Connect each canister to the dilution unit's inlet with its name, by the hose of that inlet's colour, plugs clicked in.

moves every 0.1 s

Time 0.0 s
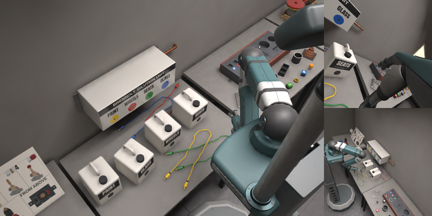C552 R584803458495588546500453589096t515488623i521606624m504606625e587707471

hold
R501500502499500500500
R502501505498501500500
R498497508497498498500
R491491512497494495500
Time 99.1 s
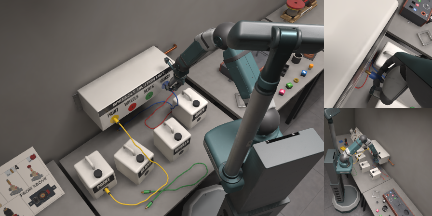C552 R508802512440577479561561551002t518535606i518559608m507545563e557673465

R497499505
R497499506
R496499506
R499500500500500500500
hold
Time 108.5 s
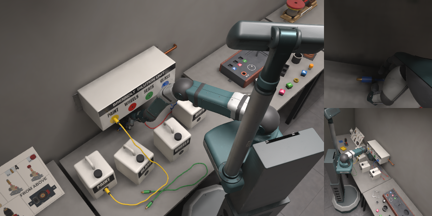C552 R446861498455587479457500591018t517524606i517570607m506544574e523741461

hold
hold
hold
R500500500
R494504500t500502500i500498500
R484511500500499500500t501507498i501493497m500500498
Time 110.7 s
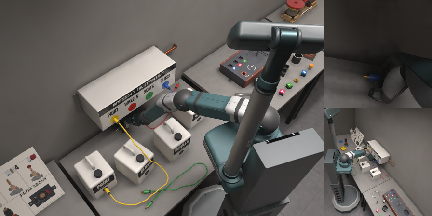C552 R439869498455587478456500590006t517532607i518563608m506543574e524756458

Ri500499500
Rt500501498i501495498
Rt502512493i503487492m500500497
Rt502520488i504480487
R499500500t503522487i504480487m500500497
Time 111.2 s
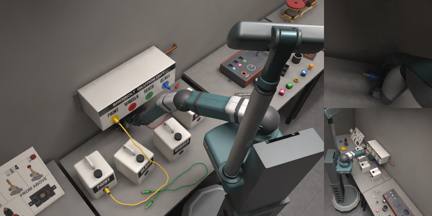C552 R439870498455587478456500590003t518532606i519558606m506543572e524756458

Rt502522487m500500497
Rt502520488i504481489m500500497
R501500500t501516491i503485491m500500497
Rt500512494i503488494m500500497
Rt499509495i502490495m500500497
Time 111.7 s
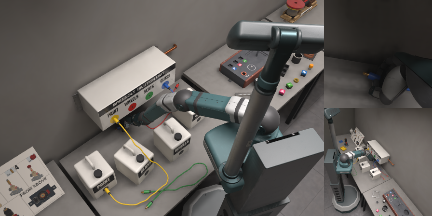C552 R439870498455587478456500590003t519533607i522559608m506543567e524756458

R505491499499501500500m500500497
R512476497497503500500t501510494m500500497
R521466491494506501500t501511494i501489494m500501498
R531465483491508501500t501513492i502487492m500501498
R535466477488510500500t502515491i503485491m500501499
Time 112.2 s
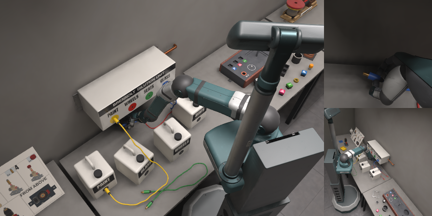C552 R450855493451583474465509593003t518533607i521559608m506544563e522735461

R535468474486512499500t502517489i502483489
R533468472485512498500t502520488i501481488
R530466472485512497500t502521487i505480486
R526464471485512495500
R523462470485511495500
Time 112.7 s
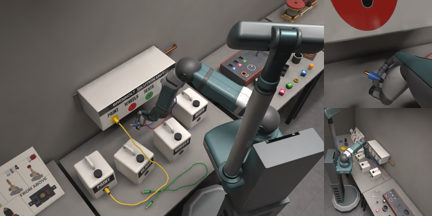C552 R466836478448577464488535593003t519534606i518558607m506545563e525707457

R522463468486511494500
R522467465486512494500
R523472461486512494500
R525478458487513494500
R528484456487513493500
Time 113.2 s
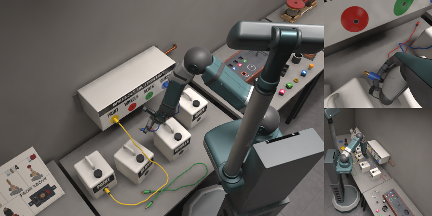C552 R479821458446573458513557581003t519534606i518558607m506545563e531685446

R531490456488513492500
R534494458489513491500
R536496461490513490500
R538499464491513489500
R539503468493513488500
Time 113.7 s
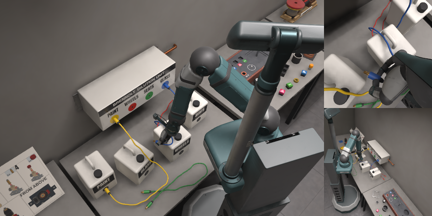C552 R499819438448574458542565563003t519534606i518558607m506545563e535676435

R535513468494512489500
R528524467496511493500
R516535469498509498500
R501543473499507504500
R488546477499505510500
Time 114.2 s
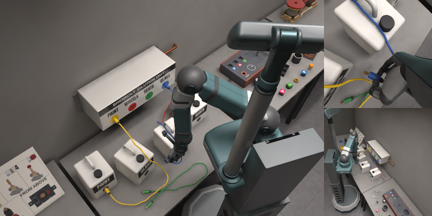C552 R507836422444574463555567551003t519534606i518558607m506545563e524687425

R481546480499503513500
R477545481499502513500t502522486i505479486
R473543482498502513500
R471535485498501512500
R472525487499500509500
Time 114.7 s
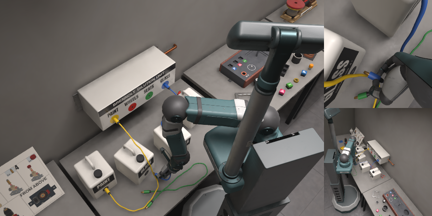C552 R493857413428559464540578547003t519534606i518558608m506545563e512715416

R480515491499500506500
R491506496
hold
hold
R500500500
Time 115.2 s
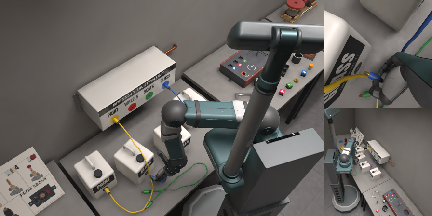C552 R490860412426556463537580547003t519534606i518558608m506545563e511720414

R504499506500502500500
R509499513500504500500
R512498516500505500500
R512498515500504500500
R507499509
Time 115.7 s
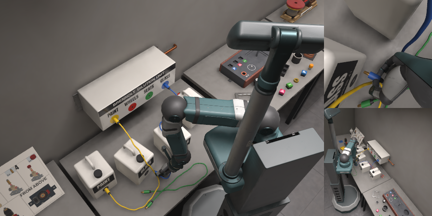C552 R494859419424556468540580544003t519534606i518558608m506545563e511720419

R502500503500501500500
hold
R500500500
hold
R496500495500499500500
R489501487500496500500
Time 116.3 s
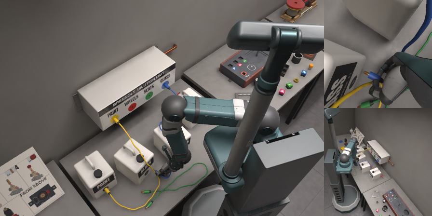C552 R494859418424556468540580544003t519534606i518558608m506545563e511720419

R484501486500496501500
R483501490
R488501495500499500500
hold
hold
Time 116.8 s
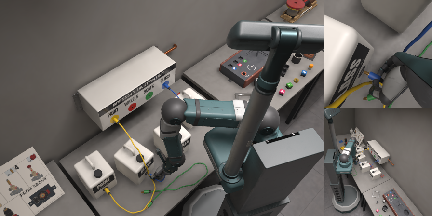C552 R487859414425556465538580546003t519534606i518558608m506545563e511719416

hold
R499500498
R498500498
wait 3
R499501499
hold
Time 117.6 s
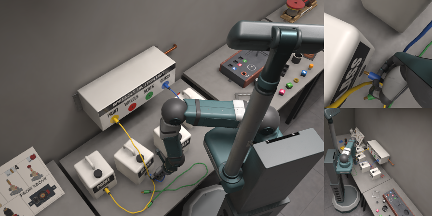C552 R487859414425556465538580546003t519534606i518558608m506545563e511719416

R498501500
R496501501
R495501502
R495500502500501501500
R496500501
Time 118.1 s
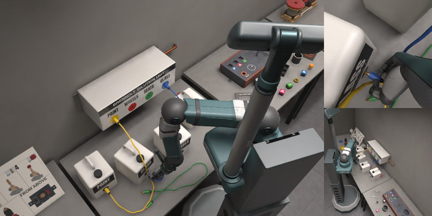C552 R485860415425556465538580546003t519534606i518558608m506545563e511720417

hold
hold
R500500499500499498500
R501500498500498496500
hold
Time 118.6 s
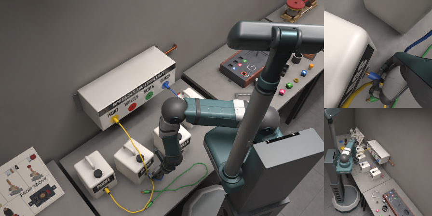C552 R485860415427558465540579547003t519534606i518558608m506545563e511719417

R498500500500500499500
R482501513500503499500
R466501524500506500500
R470500520500505501500
hold
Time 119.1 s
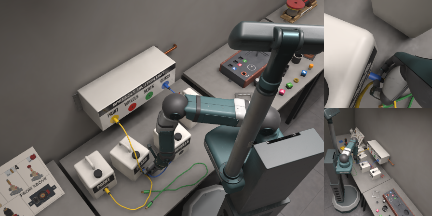C552 R477860422426559469543578545003t517534606i518558608m506545563e511719422

Rt503521487i505479487
Rt503522486i505479486
Rt502521487i504480487
R499500500t502520488i504481488
R499498500t503522486i505479486
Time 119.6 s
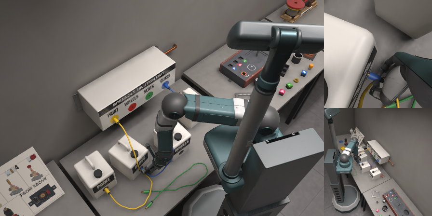C552 R476860422426559469544578545003t518534606i519558608m506545563e511719422

R500497499t503523485i505478485
R501497499
R502498498
R504499496500499500500
R506499495
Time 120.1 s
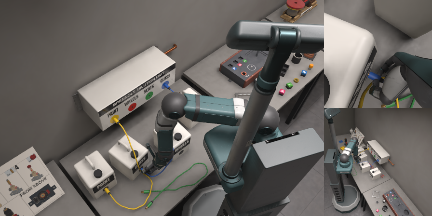C552 R476859422426559469544578544003t519534607i518559608m506545563e512718422

R509499495500499500500
R511499494500499500500
R513499492500498500500
R515499491500498499500
R515499492500498500500
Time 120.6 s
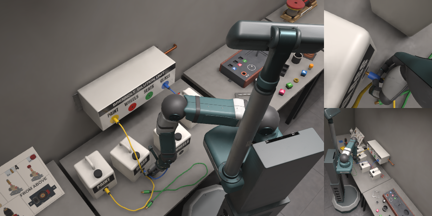C552 R481859418427559466542578546003t519534607i518558608m506545563e511718419

R511500494500498500500
R504503497
R499504500500500500500
hold
R500501500
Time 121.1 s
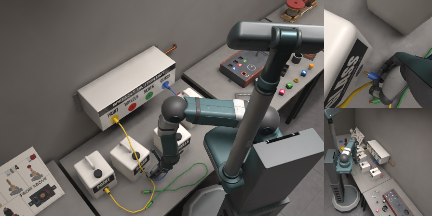C552 R483860417427559465542578547003t519534607i518558608m506545563e511719418

hold
hold
R498498501
R495496502500501500500
hold
hold
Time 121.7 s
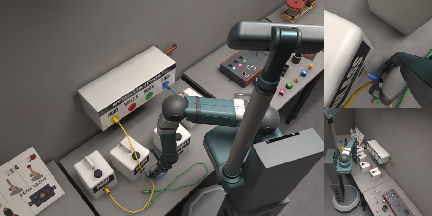C552 R482859417427559466542578546003t519534607i518558608m506545563e511718418

hold
R499501500
R498502500
hold
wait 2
R500499501
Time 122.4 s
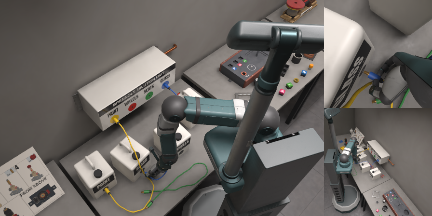C552 R481860417427559466542578546003t519534607i518558608m506545563e511718418

R500497501
hold
hold
hold
hold
R500502500
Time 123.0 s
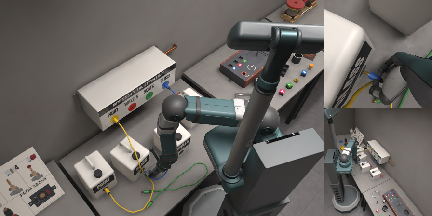C552 R481859417427559466542578546003t519534607i518558608m506545563e512718419

R500503500
R498502501
R496501502500501500500
R496500503
R496500503
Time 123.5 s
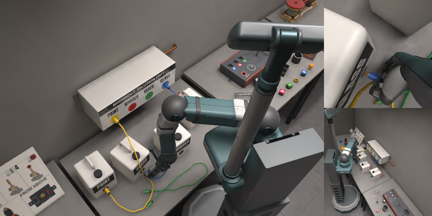C552 R480860418427560466543578546003t518534607i518558608m506545563e511719419

hold
hold
hold
hold
hold
hold
